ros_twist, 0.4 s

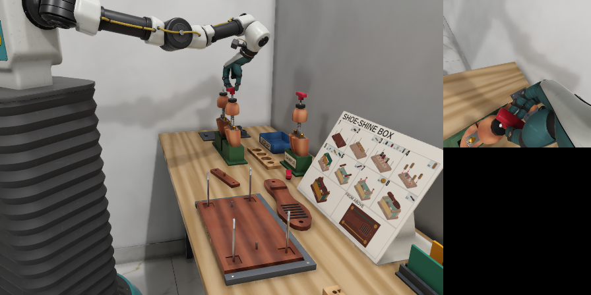R 577 -387 302, 0 1 -100, 22 98 1, 18, tips 15 30 125, 24 64 125, 6 63 125, -10 40 66, -22 40 59. Base. Camera -636 -1089 536, 80 50 -33, 53 -85 -1

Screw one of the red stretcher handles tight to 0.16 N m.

twist: {linear: {x: -0.001, y: 0.001, z: 0.000}, angular: {x: 0.00, y: 0.01, z: -0.60}}
gripper: {position: 0.000}
thumb: {thumb_x: 0.007, thumb_y: 0.049, thumb_z: -0.018}
index: {index_x: -0.003, index_y: -0.018, index_z: -0.007}
middle: {middle_x: 0.000, middle_y: -0.018, middle_z: -0.010}
ring: {ring_x: 0.000, ring_y: 0.000, ring_z: -0.005}
little: {little_x: 0.000, little_y: 0.000, little_z: -0.005}
cmd_vel: {linear: {x: 0.000, y: 0.000}, angular: {z: 0.000}}
